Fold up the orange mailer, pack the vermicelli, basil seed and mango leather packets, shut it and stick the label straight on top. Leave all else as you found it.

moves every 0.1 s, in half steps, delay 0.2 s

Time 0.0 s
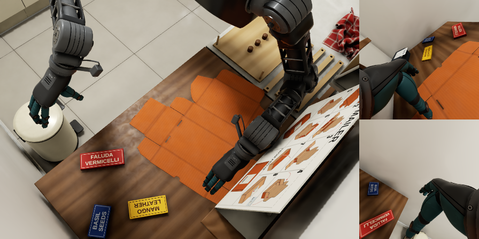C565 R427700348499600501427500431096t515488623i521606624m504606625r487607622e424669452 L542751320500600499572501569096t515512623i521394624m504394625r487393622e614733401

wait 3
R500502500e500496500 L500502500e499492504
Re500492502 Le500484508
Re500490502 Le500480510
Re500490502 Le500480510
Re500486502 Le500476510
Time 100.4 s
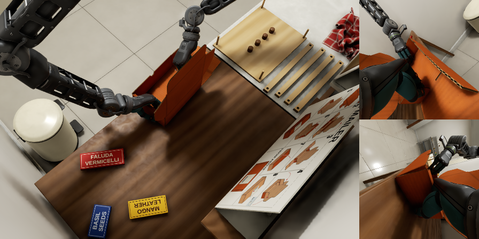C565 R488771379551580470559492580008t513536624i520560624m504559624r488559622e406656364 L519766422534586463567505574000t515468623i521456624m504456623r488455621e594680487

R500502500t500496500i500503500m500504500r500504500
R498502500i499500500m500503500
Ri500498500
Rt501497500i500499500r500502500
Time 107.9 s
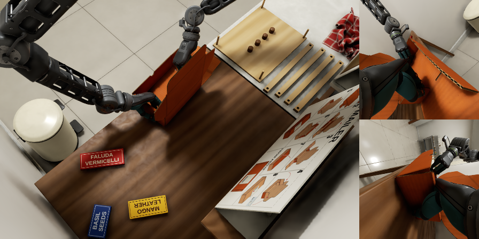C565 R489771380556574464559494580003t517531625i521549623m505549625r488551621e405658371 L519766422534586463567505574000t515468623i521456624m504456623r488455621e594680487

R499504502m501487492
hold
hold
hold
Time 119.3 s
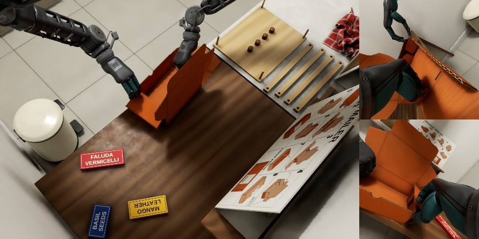C565 R468753396528592471564460435031t515524624i521570625m504570625r487570622e395647393 L519767423534586463567505574000t515468623i521456624m505456623r488455620e594680487

R502506501500502500500
R500504500
R500504500i500499501
R502504500t500504500i500491500m500496500r500495500
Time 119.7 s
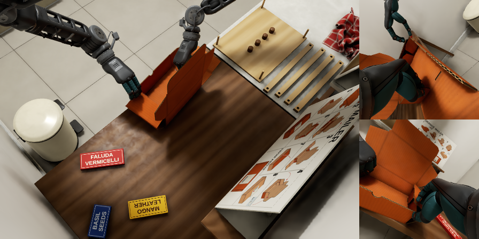C565 R468754396528592471564460435031t515524624i521570625m504570625r487570622e396648394 L519767423534586463567505574000t515468623i521456624m505456623r488455620e594680487

R504502499
R503502497t500504500i500494499m500496500r500495500
R503502497t500499500i500494499m500495500r500495500
R503504495
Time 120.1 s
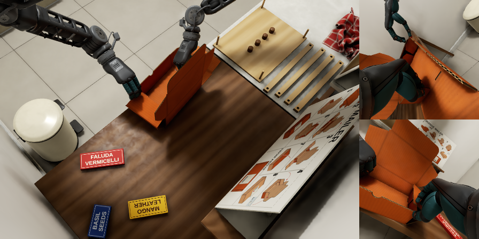C565 R469754396528591471564460435023t515527624i521564625m504566625r487565622e396648394 L519767423534586463567505574000t515468623i521456624m505456623r488455620e594680487

R505504495m500496500
R505504497t500505500i500499500m500501500r500497500
R505504495t500508498i500498499m500501499
R505502495
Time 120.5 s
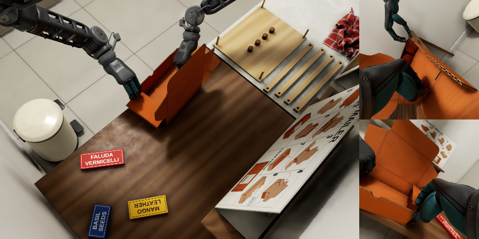C565 R469754395528591471564460435021t515526624i521561625m504562625r487561622e396648394 L519767423534586463567505574000t515468623i521456624m505456623r488455620e594680487

R503502497t500507499i500497500m500498500r500498500
Ri500498500
hold
Rt501503500i499497500m500498500r500498500 Lm501511492
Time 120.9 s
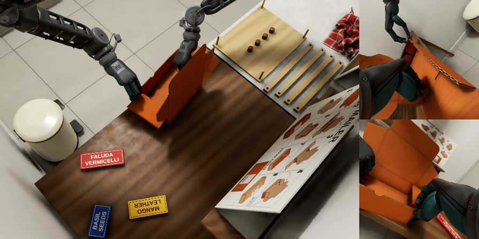C565 R470755395528591471564460435011t515534623i521559625m504562625r487558622e396649394 L520767423534586463567505574000t515468623i521455624m505456623r488456620e594680487

Ri499497499r500497500
Rt501503499
Rt500504499i500496499m500498500r500497500
R498486500500498500500t500502499i500498500m500499500r501500500
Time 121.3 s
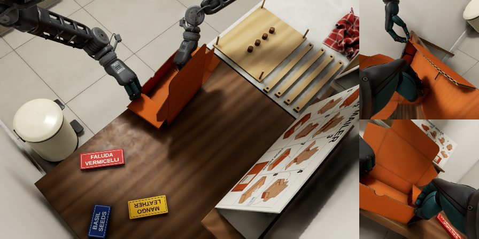C565 R470755395528592471564460435008t515536623i520558624m504560625r487556622e396649394 L520767423534586463567505574000t515468623i521456624m505456623r488456620e594680487

R493454504500496498500t500493501i501507501m499507501r500509501
R490438502499490496500t500481502i501519502m499517501r500520501e480462451
R492456494498480492500t500477502i500523501m500517501r500523500e488474433
R498482482498470490500t500482501i500517500m500515500
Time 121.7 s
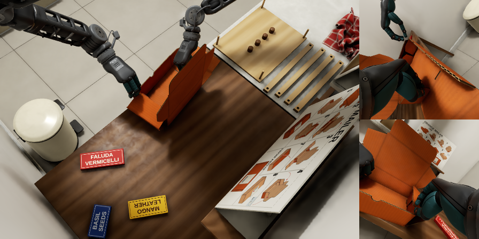C565 R469747396530591472566459437020t515530624i521564626m504566626r487564623e393644389 L520767423534586463567505574000t515468623i521456624m505456623r488456620e594680487

R501498479497464488500r500509499
R501502479497464488500
R501502477497464488500
R501502479497464488500r500501500
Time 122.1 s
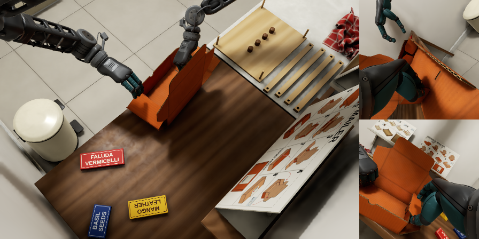C565 R469745392543588479575453454053t515513625i521581626m504581626r487581622e393641377 L520767423534586463567505574000t515468623i521456624m505456623r488456620e594680487

R501502477497464488500
R503502479499464488500
R503502477499462488500
R503502477499464488500
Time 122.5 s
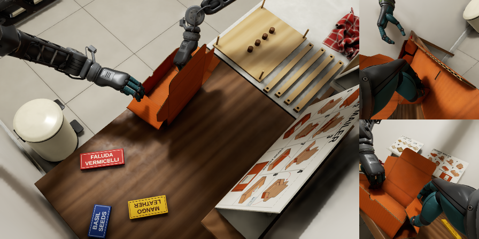C565 R470745388554584490580445475054t515512625i521581626m504581626r487581622e395640368 L520767423534586463567505574000t515468623i521456624m505456623r488456620e594680487

R501502477497464488500
R503502479497464488500
R505502476497464488500
R505502476499464488500
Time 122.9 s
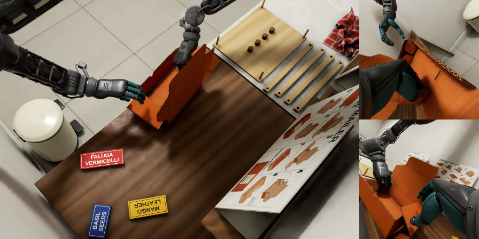C565 R471745384562579504579438497054t515512625i521581626m504581626r487581622e397640362 L520767423534586463567505574000t515468623i521456624m505456623r488456620e594680487

R503502477499464488500
R505502478497462488500
R505502478497462488500
R505502476497464488500
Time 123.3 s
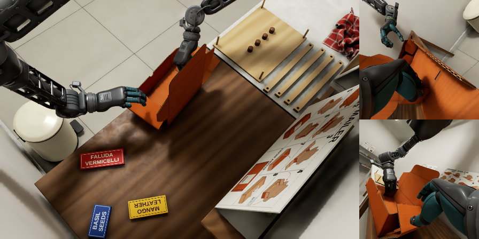C565 R471746380565573519571432518054t515512625i521581626m504581626r487581622e400643357 L520767423534586463567505574000t515468623i521456624m505456623r488456620e594680487

R503502477499464488500
R505502478497464488500
R507502478497464488500
R507502478498464490500
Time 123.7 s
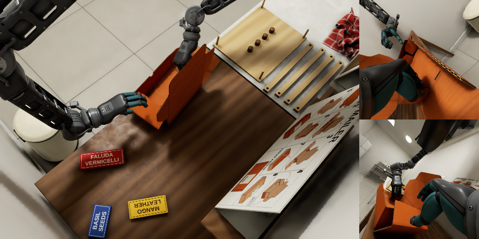C565 R472746376564568535558427536054t515512625i521581626m504581626r487581622e405647353 L520767423534586463567505574000t515468623i521456624m505456623r488456620e594680487

R507502478498464490500
R507502478497464488500
R507504478499464488500
R512518481500468490500
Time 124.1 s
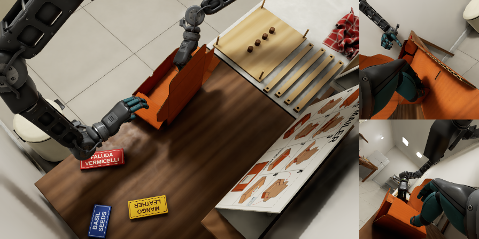C565 R473746372559564549541424550054t515512625i521581626m504581626r487581622e411652349 L520767423534586463567505574000t515468623i521456624m505456623r488456620e594680487

R518546491499478494500
R526562506
R530556522500496500500
R527538524
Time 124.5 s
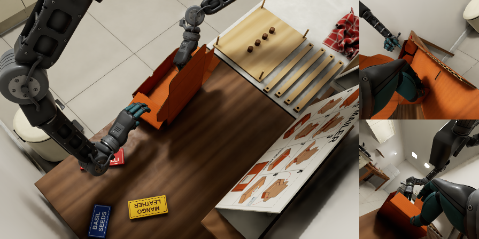C565 R476754370553561558528422556054t515512625i521581626m504581626r487581622e422662348 L520767423534586463567505574000t515468623i521456624m505456623r488456620e594680487

R514518517
hold
hold
hold
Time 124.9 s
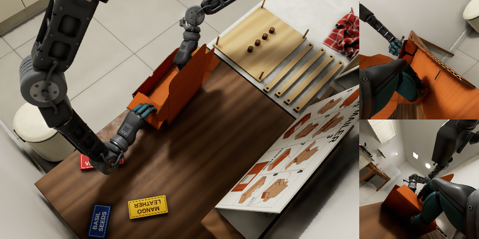C565 R480759374553561559528422556054t515512625i521581626m504581626r487581622e426667350 L520767423534586463567505574000t515468623i521456624m505456623r488456620e594680487

hold
R509494510489502498500t500504500i500497500m500497500r500497500
R517488520479504499500t500508499i500496499m500497499
R519486526471504501500t500503500i500497500m500497500
R521490526470506505500t500507499i500496500m500498500r500495500
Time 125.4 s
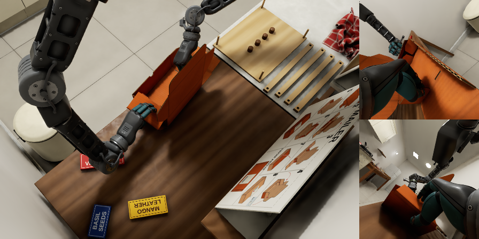C565 R481758375554565553528426562049t515515625i521579625m504579625r487579622e422664350 L520767423534586463567505574000t515468623i521456624m505456623r488456620e594680487

R521492526469508508500t500512498i500494499m500497499
R520494524469510508500t501515497i500493499m500496499 Lt506470487r500501500
R517496520469510508500t499497500i500502500m500499500r500501500
R517500519469510510500t499493501i500503501m500501501r500502500
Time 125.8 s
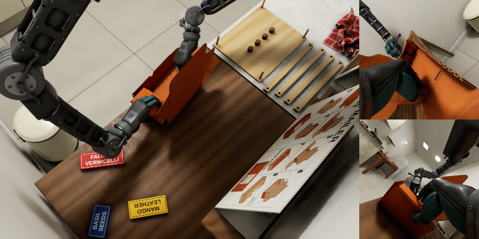C565 R485757380552578535535443575036t516523623i521574625m504576625r488575622e413655350 L520767423534586463567505574000t516468623i521455624m505456623r488456620e594680487

R516502517470510511500t499492501i500504501
R516502517470510511500t499495500i500501500
R516502517470510511500t499499500
R514502515471510509500
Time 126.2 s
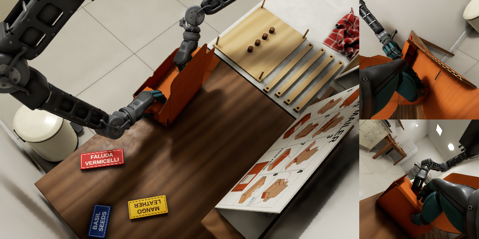C565 R488757382548586516543461581048t515514624i521577626m504576625r487577622e409650350 L520767423534586463567505574000t516468623i521455624m505456623r488456621e594680487

R510500508481508505500t500506500i500498500m500499500r500494500
Rt500514499i500494500m500497499
Rt501523497i500490499m500494499
Rt501527495i500487498m500494498r500499500
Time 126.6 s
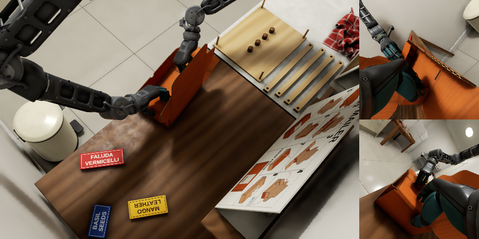C565 R490757384544590499550477584050t515511625i521577625m504576625r487574622e407648350 L520766423534586463567505574000t516468623i521455624m505456622r488456621e594680487

Rt501518496i500491498m500497499 Lt507471487m501510493r500501499
Rt500511498i500494499m500497500r500496500
Rt500503500i500498500
Rt500501501i500500501m500499501
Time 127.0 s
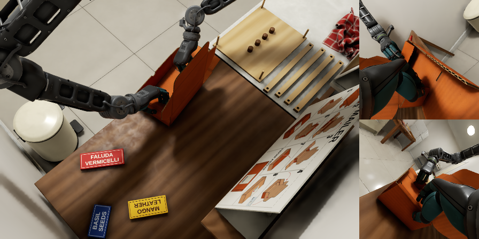C565 R490757383544590498550478584028t516526623i521568624m504570624r487571622e407648350 L520766423534586463567505574000t517467623i521454624m505457622r488457620e594680487

R503502505t500500501i500502501m500501501
R506508501494502499500t500501500i500503501
R509516494484504500500t499501499
R512520489477504499500t499501499m500501500
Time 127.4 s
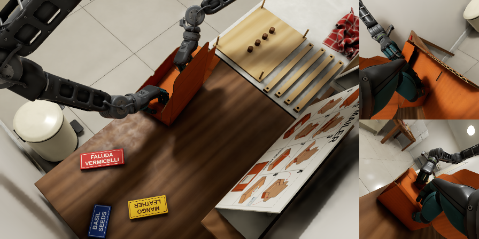C565 R490758383544590498550478584032t516522625i521569625m504569625r488567622e407648350 L520766423534586463567505574000t517467623i521454624m504457622r488457620e594680487

R509522487477504499500t499501500i500499500
R505522486484502500500t500505500i500496499m500499500
R501520485491500498500i500497499
R500518484497500497500t500506499i500495499m500497499r500498500
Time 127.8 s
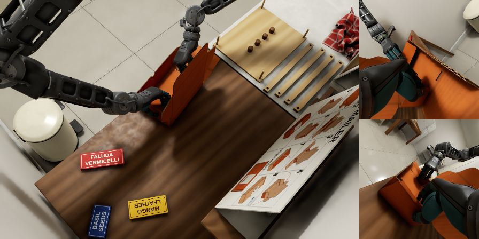C565 R493762381544588483552490585032t515523624i521571625m504570625r488567622e407651353 L520766423534586463567505574000t517467623i521454624m504457622r488457620e594680487

R498520482499500496500t500503499
R499522480499498496500i500492499
R497524478499498496500 Lt505472488i497519490m501509494
R497524478t500503500i500493500
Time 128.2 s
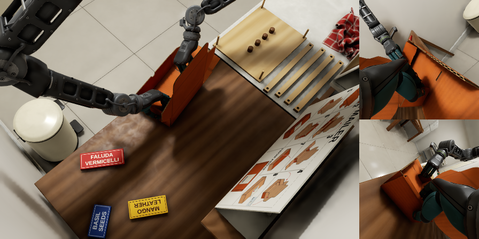C565 R493764380547587484551488585030t515526624i521573625m504569625r488565622e407653355 L520766423534586463567505574000t516467623i521454624m504457622r488457620e594680487

R495524479
R495524479m501497500
R493524479r500499500
R493526479495502503500
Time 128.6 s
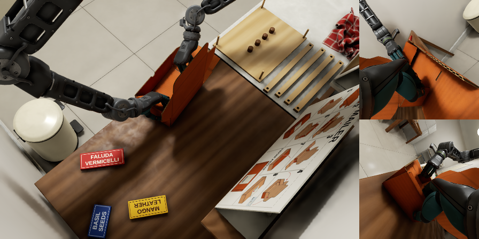C565 R494765379550585486549485586033t515527624i520577626m503572625r487565622e408654357 L520766423534586463567505574000t516467623i521455624m504456622r488457620e594680487

R491526480
R490528478
R490530478t501504499i501488498m501494499
Rt501505499i501487498m501493499
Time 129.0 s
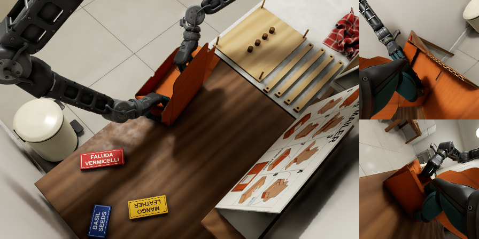C565 R494766379551585487549484586035t515526624i520578626m504574626r487566622e408655358 L520766423534586463567505574000t516467623i521455624m504456622r488457620e594680487

Rt501507498i501486498
Rt501508498i501485498m501491498
Rt501509498
Rt501510498i501484498r501497499
Rt501511497
Rt502512497i501483498m501490498
R487520479495500505500t502513496i501482497
R487516479497498505500t502514496i501481497
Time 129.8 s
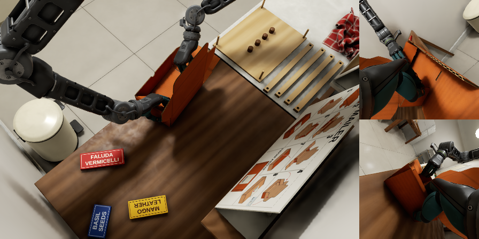C565 R494767379552585487549484586035t515527623i520578626m504575625r487567622e409656358 L520766423534586463567505574000t516467623i521455624m504456622r488457620e594680487

R487512479499498502500
R486508483500498502500t502516496i501480497m500489498 Lt504472488r500499501
R489506490502496500500t502518495
R492502492504496499500 Lr501501499
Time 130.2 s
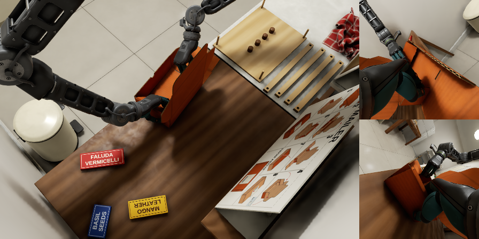C565 R493767378553584489547482586034t515527623i520578626m504574626r488567622e409656357 L520766423534586463567505574000t516467623i521455624m504456623r488456620e594680487

R490498494504496499500t502521494i500479496m501490497r500497499
R493496496504496499500
R495496497504496499500t501524492i500479495r500497499
hold
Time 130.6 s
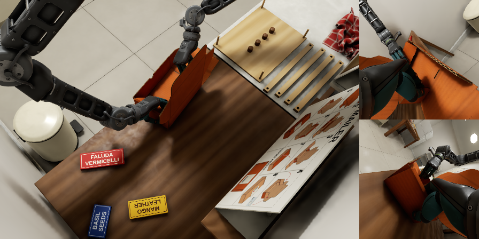C565 R492766377554584493544479587033t517526624i520576626m504571626r488565621e409656357 L520766423534586463567505574000t515467623i521455624m504455623r488455621e594680487

Rt500526491i500479495m500491497
hold
Rt500528490i500478494
hold
Rt500530489i500477494m501490497
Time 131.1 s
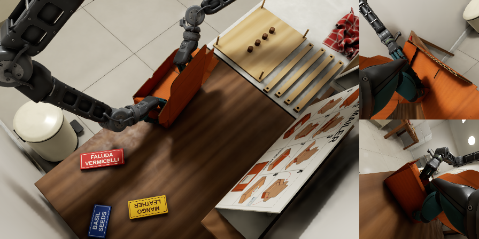C565 R492766377554584495543477587031t517527624i521575626m504571626r488565621e409656356 L520766423534586463567505574000t515467623i521455624m504455623r488455621e594680487

hold
Rt500531487i500476493 L500500500
Rt500532487i500475493m500489496r500497500
Rt500533486
Rt501534486i499474493
Rt501535485i499473492m501488496r500496499 L500500500
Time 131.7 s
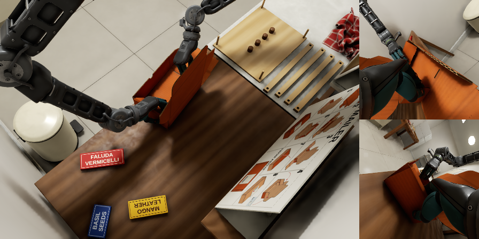C565 R492766377555584495544477587030t517527624i521575626m503570625r488564622e409655356 L520766423534586463567505574000t515467623i521455624m504455623r488455621e594680487

hold
Rt501537483i500473492r500497499
hold
Rt501538482i500472491m501488496 Li498517491r500503498
Rt501539481i500471491m501487496r501497499 Lt503484495i499510495m501506496r500502499
R500504502 Lt500498500i500501500m500501500r501500500
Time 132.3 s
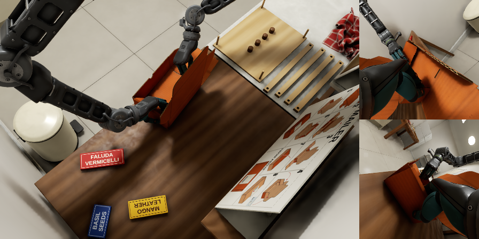C565 R492766377555584495543477587030t516528624i521574626m504570625r487564621e409655356 L520766423534586463567505574000t515467623i520455624m504455623r488455620e594680487

R500506502 Lt500502500i501498501m500498500r500498500
Lt501503500i501496501m500496500r500496500
Rm500487495r500496499 Lt501508500i500488501m500485501r500486501
Lt501510500i500481501m500484501r500481502
L499492496498502499500t500510500m500485501r500486501
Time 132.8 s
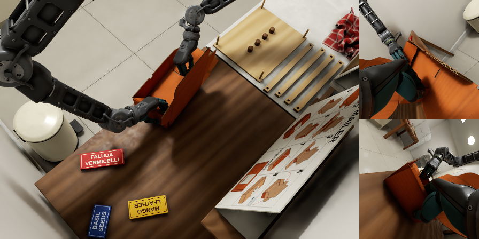C565 R492766377555584495544477587030t516528624i522574626m504570626r488564621e409656357 L520766423534586463567505574003t515471623i520453624m504452623r488452620e594680487

L499476488495506497500t500504501i501490500m500493501r499492500
L496472483493512496500t500499501m500497501
L491482480494524491500m500499501
L488496476495532489500t500496500
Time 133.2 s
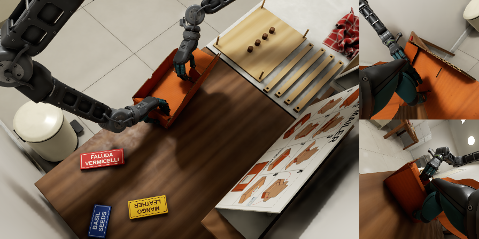C565 R492766377555584495544477587030t516527624i522574626m504570625r488564621e409656357 L519763421534585460569506572031t515481624i521435625m504435625r488435622e595679487

L490502467497534488500
L497504462502534489500t499497500
L509504453506534490500
L514502457506528492500
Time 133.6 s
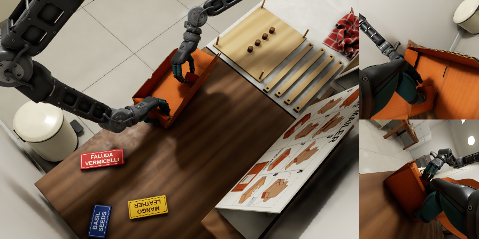C565 R492766377555584495544477587030t516528624i522574626m504570625r488564621e409656357 L517762415531581451583501555028t516478625i521435625m504435625r487434622e598681481

L512500474
Lt498500499
hold
Lt498501499
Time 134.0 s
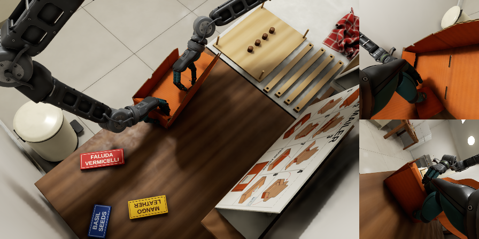C565 R492766377555584495544477587030t516528624i522574626m504570625r488564621e409656357 L519762408527581449591496541026t516476625i521435625m504435625r487434622e602681476

Lt498502500
hold
hold
Ri498470490 Lt498502501
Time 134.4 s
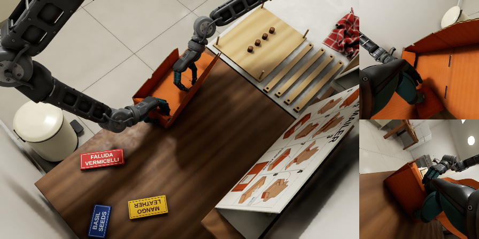C565 R492766377555584495544477587030t516528624i522574626m504570625r488564621e409656357 L519762409527582449591496542027t515477624i521435625m504435625r487434622e602681476

Lt498502501
hold
Lt499502500
Lt500502500
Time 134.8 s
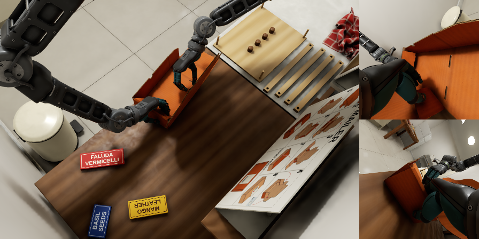C565 R492766377555584495543477587029t516528623i519574626m503570625r488564621e409656357 L519762409527582449591496542028t514478625i521435625m504435625r487434622e602681476

L493486512
L480454538e507492519
L472426554t500501500
L477418551500496502500t501500500
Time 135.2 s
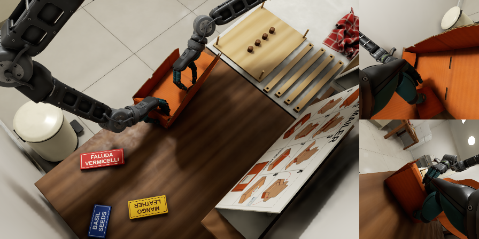C565 R492766377555584495543477587029t516528623i519574626m503570625r487564621e409656357 L517758412527582449591496542029t514479625i521435625m504435625r487434622e603680478

L486434534499488504500t501498500
L495462520498476509500t501495500
Rt501539481i501471491r501497499 L496486509497468511500t500493500
L498498507497464513500t500494500
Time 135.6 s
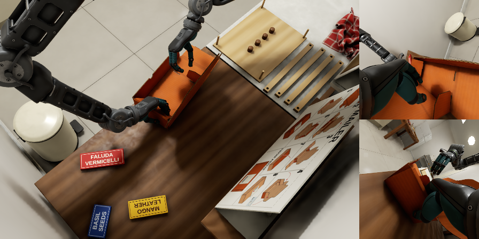C565 R492766377555584495543477587029t516528623i519574626m503570625r488564621e409656357 L514745420529583452585501552026t515477625i521435625m504435625r487434622e602677485

L497500505497462513500
L497500505499462513500e468504514
L497502505499464513500
Rm501488496r500495499 L497502503497464513500
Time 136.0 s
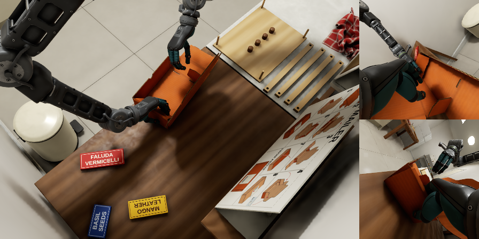C565 R492766377555584495543477587029t516528623i521574626m504570625r488564621e409656357 L513745421533585459568509572022t515472625i521435625m504435625r487434622e596678490

L499502504497464513500
L499500504497462513500
Rr501498499 L499500504497462513500
L497500505497462513500
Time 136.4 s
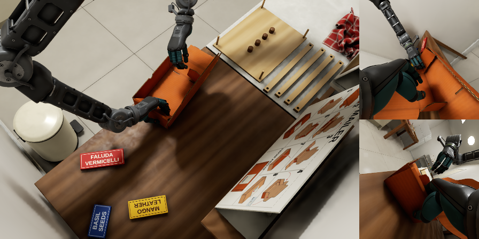C565 R492766377555584495543477587029t516528623i521574626m504570625r488564622e409656357 L513745422534588466546516587022t515472625i521435625m504435625r487434622e590678493

L499500502499464513500
Rt500539481i499471490r500495499 L499500504499464513500
L499500504497464513500
L499502504497462513500
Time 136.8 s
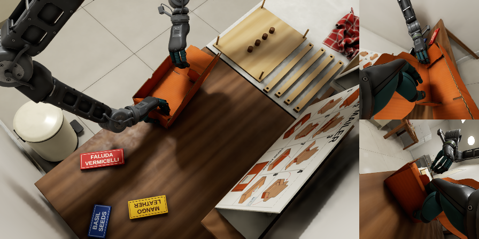C565 R492766377555584495544477587029t515528623i520574626m504570625r488564621e409656357 L513746423533591474520520596022t515472625i521435625m504435625r487434622e582678496

Rr501497499 L500502502497462513500
R500502500 L499500504499462513500e469502501
L499500504499464513500
L499500504499464513500
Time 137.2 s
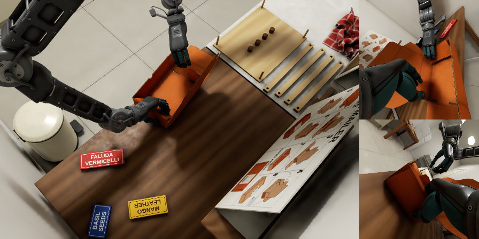C565 R492766377555584495543477587029t515528623i519574626m504570626r488564622e409656357 L513746424531593480495523597022t515472625i521435625m504435625r487434622e575678497

Rr500495499 L501502506497464513500
L501500504497462513500
L499500504499462513500
Rr500498499 L499500504499464515500
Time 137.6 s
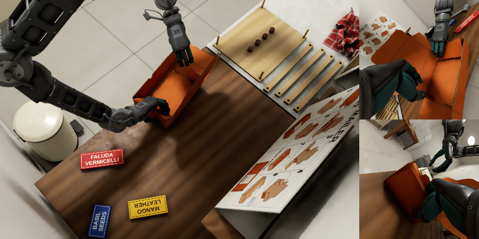C565 R492766377555584495543477587029t515528623i519574626m504570626r488564622e409656357 L513746425525596487464522591022t515472625i521435625m504435625r487434622e569678498

L499502504497464513500
L501500504497462513500
Rr501495499 L499500504499462513500
L501500506499464513500
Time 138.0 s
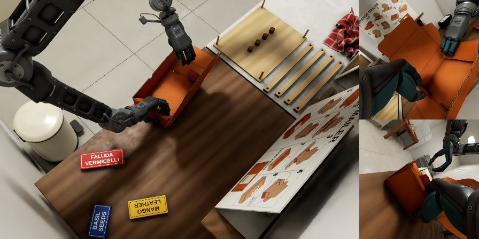C565 R492766377555584495543477587029t515528623i519574626m504570626r488565621e409656357 L512747426519598490442519579022t515472625i521435625m504435625r487434622e562677499

L501502506497464513500
Rr500497499 L501502504497464513500
L501502504498470511500
L499500502499484506500
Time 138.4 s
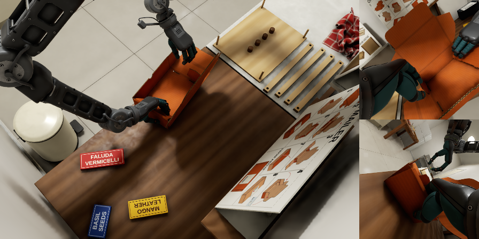C565 R492766377555584495543477587029t515528623i519573625m504570626r488564622e409656357 L512747427512599493422514561022t515472625i521435625m504435625r487434622e556675499

hold
R500502500
hold
Lt500501500i500497500
Lt500514502i500481501m500490501r500497500
Lt498536499i500464497m499471499r500485501
